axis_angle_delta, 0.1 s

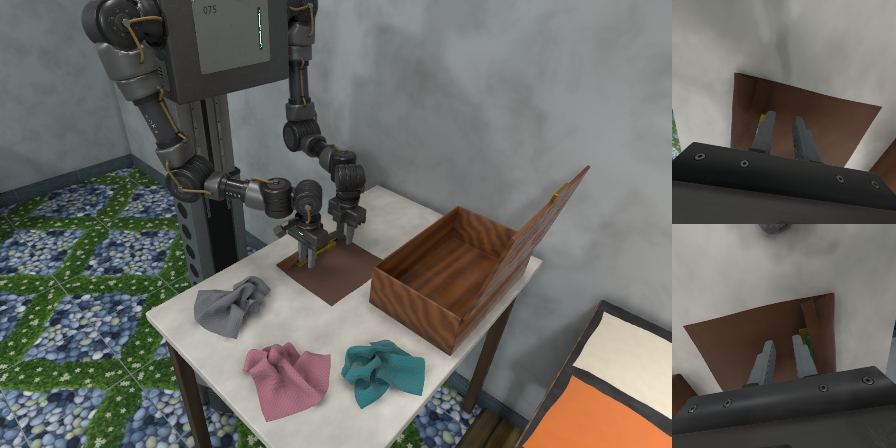R 412 -18 43, -2 0 -100, -100 -1 2, 25. L 412 140 42, -1 0 -100, 100 1 -1, 25. Base. Camera 1098 -664 822, -55 61 -57, 72 69 4

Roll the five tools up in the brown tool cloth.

right position: 0.7 0.0 0.0; rotation: -0.08 -1.00 -0.02 0.7
left position: 0.7 0.0 0.0; rotation: 0.30 -0.95 0.00 1.1
base: 0.0 0.0 0.0
